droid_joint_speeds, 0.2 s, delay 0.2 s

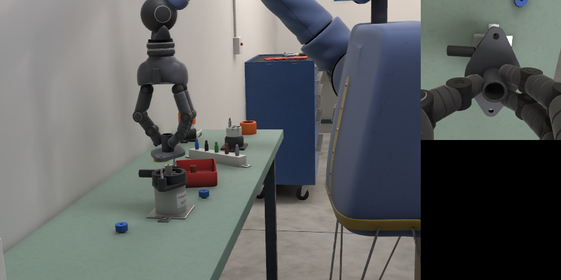R joints 140 0 -109 107 -54 41 30, 552 222 175, 0 1 -100, -99 13 0, 15, tips 0 -19 176, 15 18 178, -15 19 178. Torso joints 506. Base. Camera 338 1512 435, 9 -98 -20, -100 -8 -4

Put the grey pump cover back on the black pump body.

[-0.07, 0.00, -0.01, 0.02, 0.02, -0.04, 0.01, 1.00, 0.000, 0.000, 0.000, 0.000, 0.000, 0.000, 0.000, 0.000, 0.000, 0.000, 0.000, 0.000, 0.00]
